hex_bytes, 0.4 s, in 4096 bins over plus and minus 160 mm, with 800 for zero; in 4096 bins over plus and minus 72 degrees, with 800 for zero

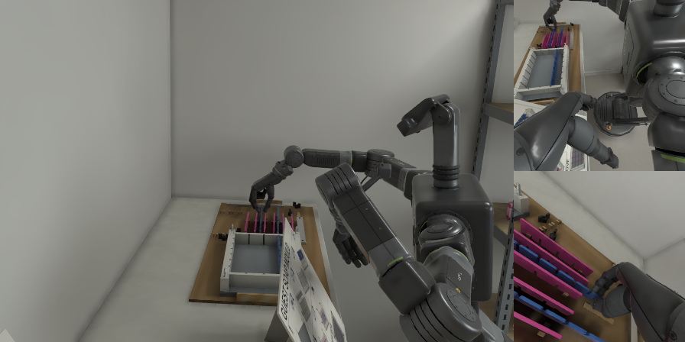R 40 611 1793, 0 100 0, -100 0 3, 9, tips 15 35 125, 23 59 126, 6 59 125, -10 40 66, -21 39 60. L 272 457 1025, 55 81 -18, 13 -30 -95, 96, tips 15 12 123, 21 -106 124, 4 -106 125, -13 -107 122, -28 -104 102. Base. Camera 659, 1 25 97, 100 -4 0

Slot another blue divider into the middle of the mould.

7FE80580A800800800FFF80183A8018017BC8028007C7801800800800800800800800800800800800800000800800800800800800800800800800800800800800800800800800
